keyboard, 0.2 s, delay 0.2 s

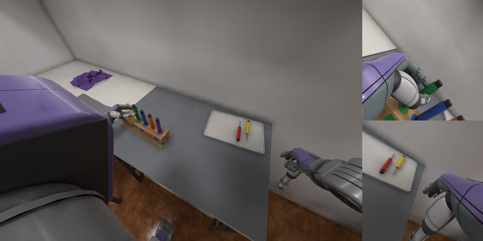R 344 413 144, 0 100 0, 57 0 83, 96, tips 15 -12 123, 21 106 124, 4 106 125, -13 107 122. L -221 400 406, 99 8 8, 8 -3 -100, 12, tips 15 -33 124, 24 -60 126, 6 -60 125, -10 -43 56. Base. Head 34 49. Camera 1328, 0 75 66, 100 0 0

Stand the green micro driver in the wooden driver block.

L> f5 x12
